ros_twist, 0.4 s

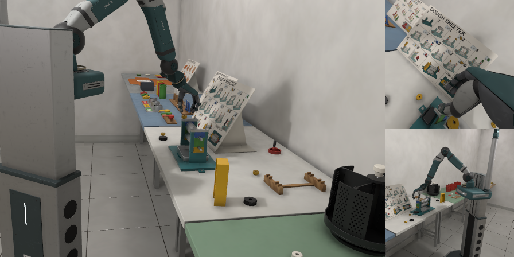R 540 -250 1037, 11 11 -99, 75 -66 0, 37, tips 15 21 125, 21 73 125, 4 73 125. Base. Camera -943 -892 1389, 89 37 -26, 39 -92 6

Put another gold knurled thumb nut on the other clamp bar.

twist: {linear: {x: 0.126, y: 0.046, z: -0.187}, angular: {x: -0.24, y: 0.18, z: 0.58}}
gripper: {position: 0.037}
thumb: {thumb_x: 0.000, thumb_y: 0.000, thumb_z: 0.000}
index: {index_x: 0.000, index_y: 0.000, index_z: 0.000}
middle: {middle_x: 0.000, middle_y: 0.000, middle_z: 0.000}
cmd_vel: {linear: {x: 0.000, y: 0.000}, angular: {z: 0.000}}
